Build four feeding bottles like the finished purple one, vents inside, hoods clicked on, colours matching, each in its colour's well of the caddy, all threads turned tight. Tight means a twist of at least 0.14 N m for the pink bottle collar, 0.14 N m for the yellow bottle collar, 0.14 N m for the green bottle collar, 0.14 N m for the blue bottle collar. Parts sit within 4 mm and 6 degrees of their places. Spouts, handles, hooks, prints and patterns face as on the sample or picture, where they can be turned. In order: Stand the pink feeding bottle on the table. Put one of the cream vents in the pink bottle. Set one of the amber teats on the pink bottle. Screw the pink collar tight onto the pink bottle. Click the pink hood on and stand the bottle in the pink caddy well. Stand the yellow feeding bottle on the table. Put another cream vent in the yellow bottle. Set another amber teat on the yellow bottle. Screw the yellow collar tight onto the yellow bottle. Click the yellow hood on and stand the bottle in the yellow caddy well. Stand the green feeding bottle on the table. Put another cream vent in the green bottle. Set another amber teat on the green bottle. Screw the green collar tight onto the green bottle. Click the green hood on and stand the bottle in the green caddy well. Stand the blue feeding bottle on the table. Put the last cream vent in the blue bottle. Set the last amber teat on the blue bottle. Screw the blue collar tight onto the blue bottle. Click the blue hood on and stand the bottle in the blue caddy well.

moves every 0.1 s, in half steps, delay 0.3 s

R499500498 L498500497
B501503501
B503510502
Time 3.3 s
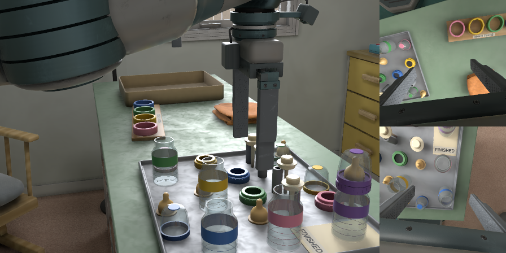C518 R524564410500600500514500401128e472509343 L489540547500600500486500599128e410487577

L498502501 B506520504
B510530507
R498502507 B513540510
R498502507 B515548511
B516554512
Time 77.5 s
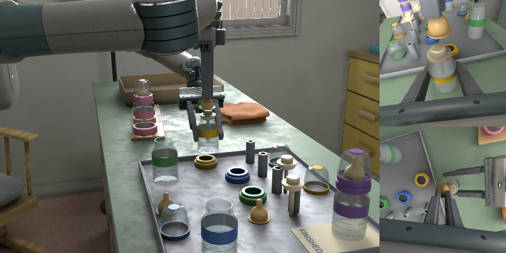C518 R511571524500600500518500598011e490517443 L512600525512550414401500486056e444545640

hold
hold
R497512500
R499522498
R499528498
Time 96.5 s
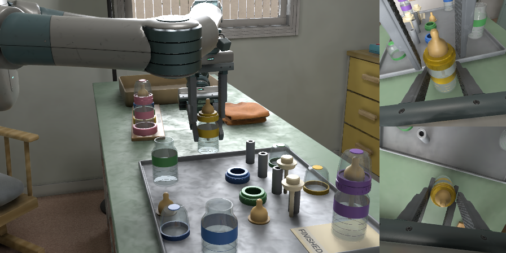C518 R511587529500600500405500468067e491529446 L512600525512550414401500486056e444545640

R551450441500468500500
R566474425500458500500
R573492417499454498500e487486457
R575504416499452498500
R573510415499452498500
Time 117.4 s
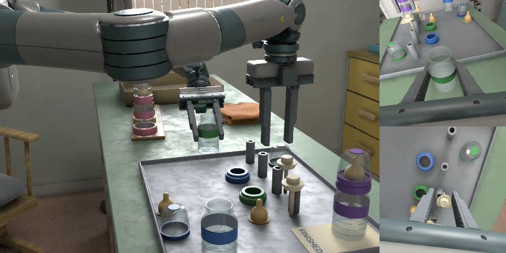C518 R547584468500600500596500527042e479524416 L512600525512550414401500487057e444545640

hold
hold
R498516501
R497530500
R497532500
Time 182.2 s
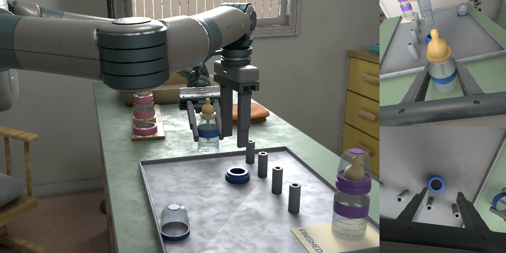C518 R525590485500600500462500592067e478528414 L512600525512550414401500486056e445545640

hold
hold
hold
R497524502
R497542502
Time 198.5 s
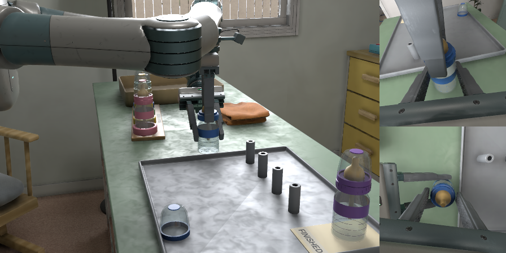C518 R511587529500600500515500401063e491529446 L512600525512550414401500486056e445545640

R497500500500350500500
R497500500500350500500e500492500
R497502500500350500500
R498500501500350500500
R498500501499350498500
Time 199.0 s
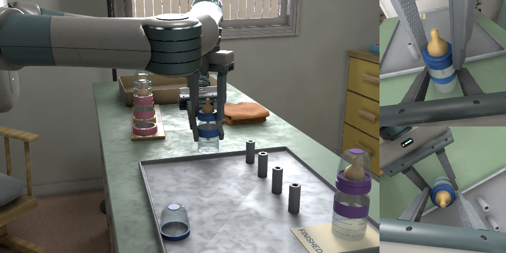C518 R511587529500600500593500462063e492528446 L512600525512550414401500486056e445545640

R498500501499350498500
R497500500500350500500e502490506
R497500500500350500500
R497500500500350500500
R497500500500358500500
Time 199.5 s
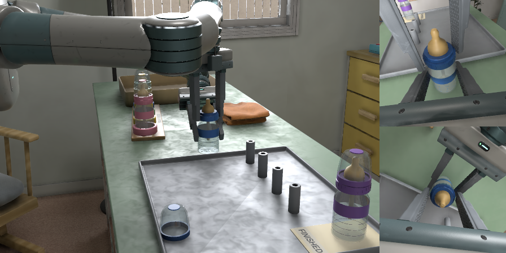C518 R511587529500600500580500560063e492528446 L512600525512550414401500486056e445545640

R497502500500396500500
R498502501500440500500
hold
R498500501500492500489
hold
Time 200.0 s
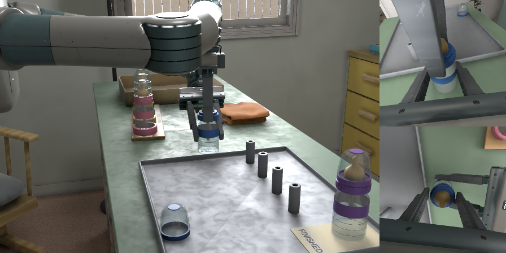C518 R511587529500600500495500600063e492527446 L512600525512550414401500486056e445545640

hold
hold
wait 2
R497500500500546500500
R497500500500592500500e501496504
R497502500500630500500
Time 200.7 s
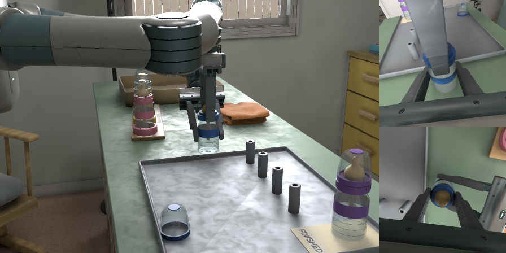C518 R511587529500600500484500599055e492528446 L512600525512550414401500486056e445545640

R498502501500644500500
R498502501500648500500e501494504 Le502498499
R498502501500650500500
R497502500500650500500
R497502500499650498500
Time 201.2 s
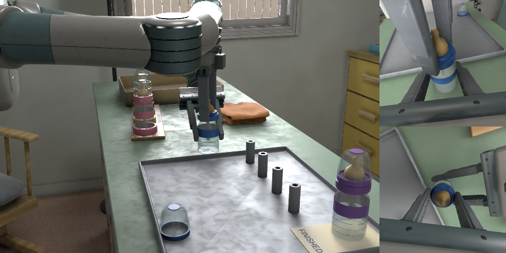C518 R511587529500600500541500591055e491528446 L512600525512550414401500486056e445544640

R497502500499650498500
R497502500500650500500e501498504
R497502500500650500500
R497502500500650500500
R497502500500650500500e502494506
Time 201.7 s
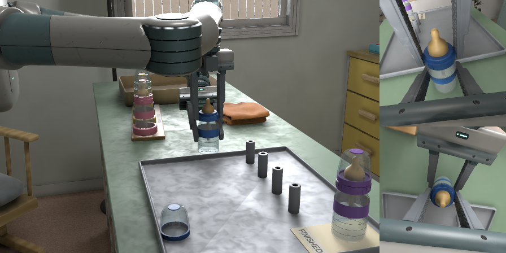C518 R511587529500600500597500522055e492528446 L512600525512550414401500486056e445544640

R497502500500650500500
R497502500500650500500
R497502500500650500500
R497502500500650500500
R497502500500650500500
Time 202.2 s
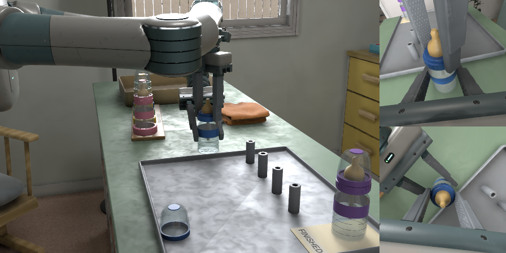C518 R511587529500600500561500421055e491528446 L512600525512550414401500486056e445545640

R498502501500650500500e501498504
R498502501500650500500
R498502501500650500500
R496502501500644500500
R496502501500606500500
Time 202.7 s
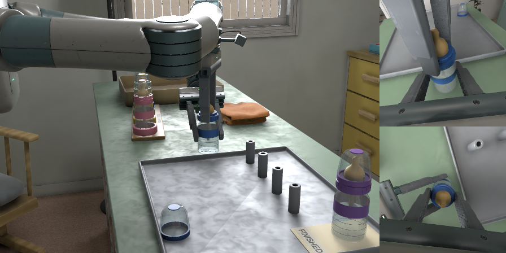C518 R511587529500600500464500407055e491529446 L512600525512550414401500486056e445545640

R497500500500562500500
hold
hold
hold
hold
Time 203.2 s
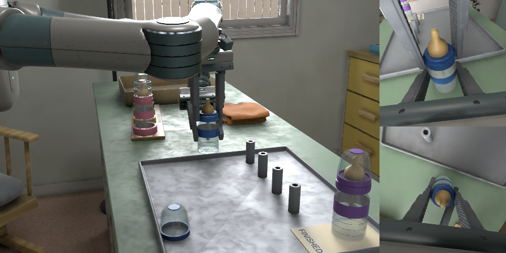C518 R511587529500600500407500464055e491530446 L512600525511550414401500487056e445545639

R498500501499504498512
hold
hold
hold
R497484500500500500500e501478502
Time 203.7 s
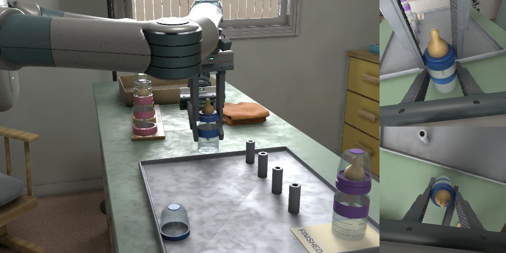C518 R511587529500600500405500467067e491530446 L512600525511550414401500487056e445545639

R497454500e502462503
R495432486500494500500e498454491
R491428462500486500500
R485448431500474500500
R481476402500464500500
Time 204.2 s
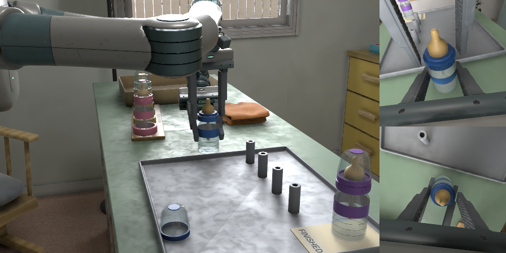C518 R511585529500600500405500468067e492527447 L512600525512550414401500486056e445544640

R476500382498456501500
R476512375498454501500
R475516374498452501500
R475518374498452501500
R474518372498452501500
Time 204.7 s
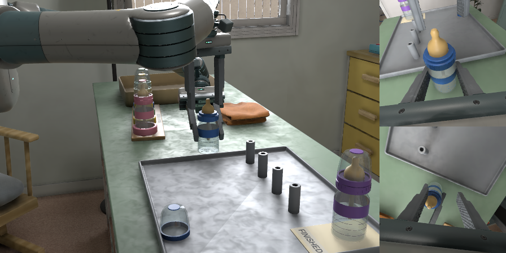C518 R509576515501600500412501452067e488523434 L512600525512550414401500486056e445544640

R474518372498452501500e431506392
R474520372500452500500e424500392
R475518374500452500500
R475518374498452501500
R475518374498452501500
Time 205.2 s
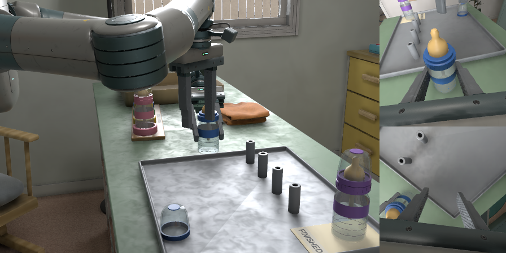C518 R504579490500600500433500426067e476526411 L512600525512550414401500486056e445544640

R475518374498450501500
R475518374498450501500
R475518374498450501500
R475518374500452500500
R473522375499452498500
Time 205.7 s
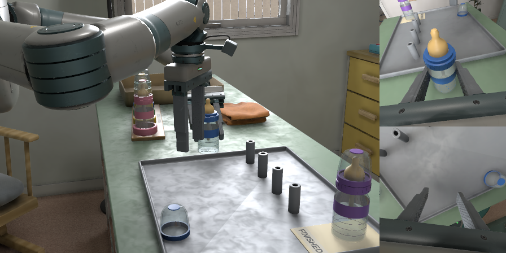C518 R499583464500600500461500408067e458527390 L512600525512550414401500486056e445545640

R473526375499452498500
R476536385497456500500
R480548404498464501500
R487548432498474501500
R491534462
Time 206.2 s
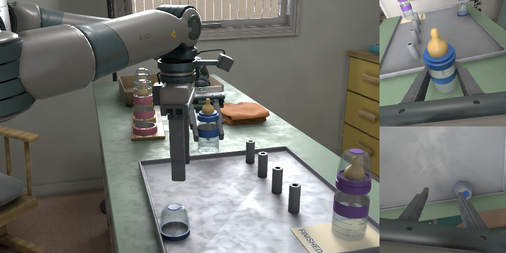C518 R494587439500600501494501400067e437527376 L512600525512550414401500486056e445545640

hold
R496506495499498498500
hold
hold
R497512500
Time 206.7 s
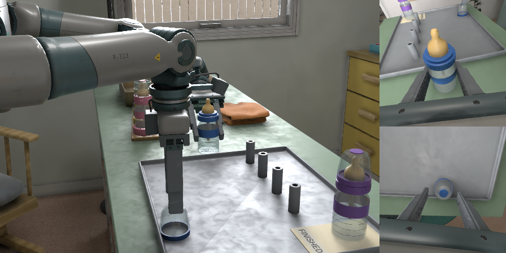C518 R492594425500600500511500401067e426526371 L512600525512550414401500486056e445545640

R497526500
R497548500
R497564500
R497566500
R497556500
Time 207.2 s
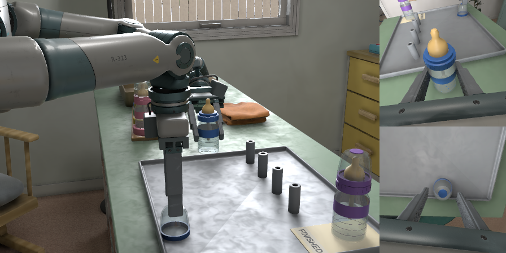C518 R492596425500600500511500401067e426526371 L512600525512550414401500486056e445545640

R498538501
R498524501
hold
hold
hold
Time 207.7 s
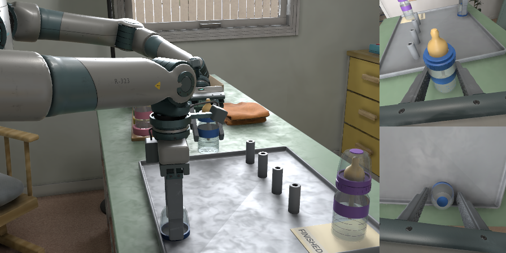C518 R492607425500600500511500401067e427527371 L512600525512550414401500486056e445545640

R498500501500500500475
hold
hold
hold
R498496504
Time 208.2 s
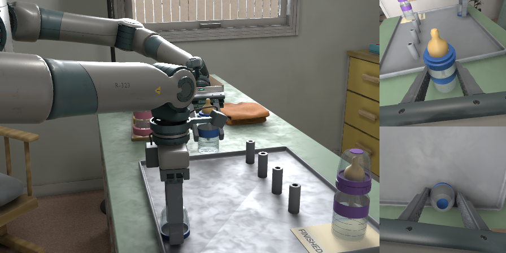C518 R492608425500600500511500401054e427528371 L512600525512550414401500486056e445545640

R502478526
R507458552
R513444588e567500529
R518440614
R520440630
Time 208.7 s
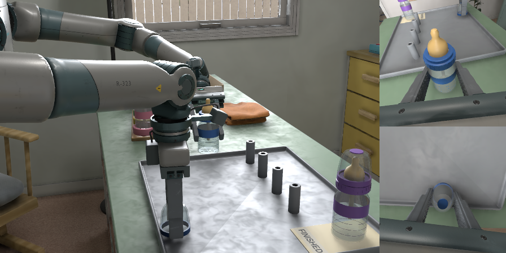C518 R492607427500600500511500401048e427528372 L512600525512550414401500486056e445545640

R522442636
R521442637
R521442637
R522442639e613488593
R520442640
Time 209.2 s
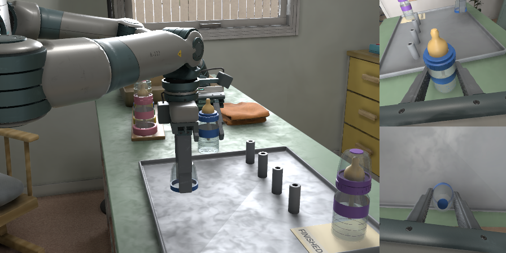C518 R497595449500600500511500401048e443529380 L512600525512550414401500486056e445545640

R522442639
R522440639
R522442639
R520442640
R520442640
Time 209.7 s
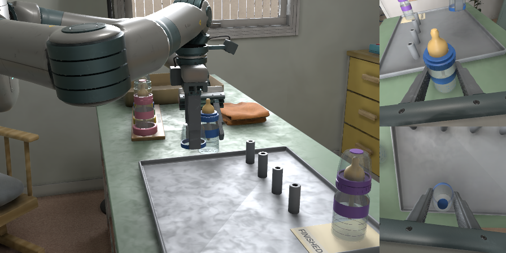C518 R501585474500600500511500401048e465527398 L512600525512550414401500486056e445545640

R520442640e570458633
R520444640
R520452640e550446630
R520482633e541456624
R518516620e533476613
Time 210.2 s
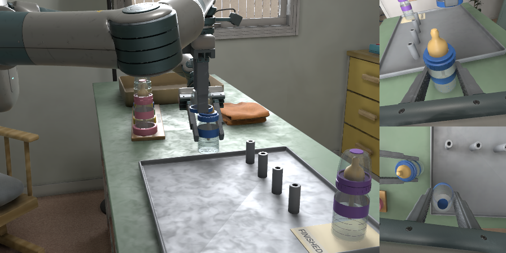C518 R507572504500600499511500401048e482522422 L512600525512550414401500486056e445544640

R513554583e521506574
R507576545
R502566516
hold
R497516500502500499504
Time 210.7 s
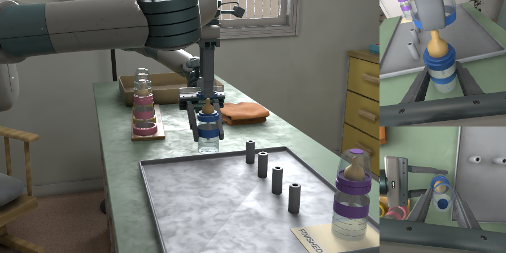C518 R511572528500600499511499401048e491516445 L512600525512550414401500486056e445544640

hold
hold
R498502501500500500490
hold
hold
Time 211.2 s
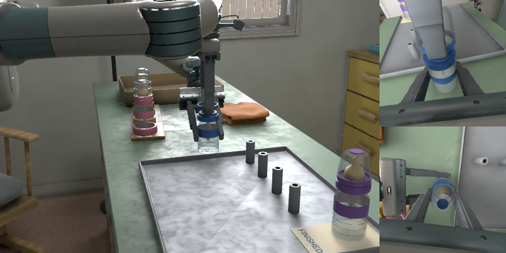C518 R511578529500600500511500401052e491520446 L512600525512550414401500486056e445544640

hold
R498510501
R498518501
R498520501
R498516501
R498512501
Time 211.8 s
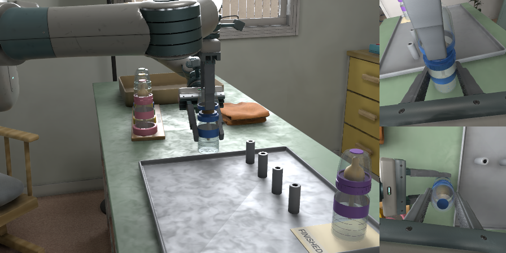C518 R511579529500600500511500401053e491520446 L512600525512550414401500486056e445544640

R497512500
hold
hold
hold
hold
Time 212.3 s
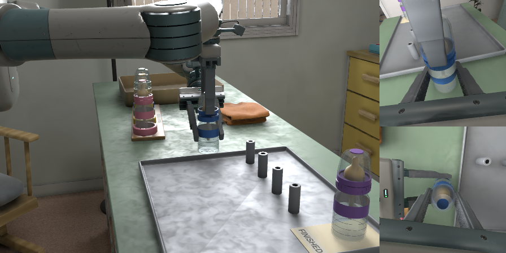C518 R511582529500600500511500401053e492522446 L512600525512550414401500486056e445544640

R498522501
R498540501
R498542501
R497538500
R500524500
R499510498
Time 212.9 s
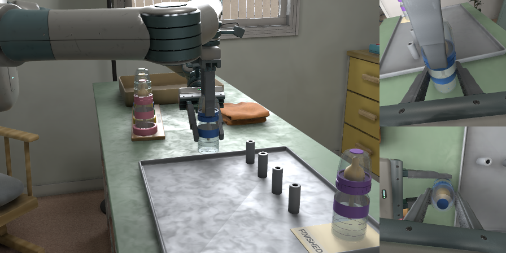C518 R511583529500600500511500401053e491523446 L512600525512550414401500486056e445544640

R497500500
R497494500
R498492501
hold
hold
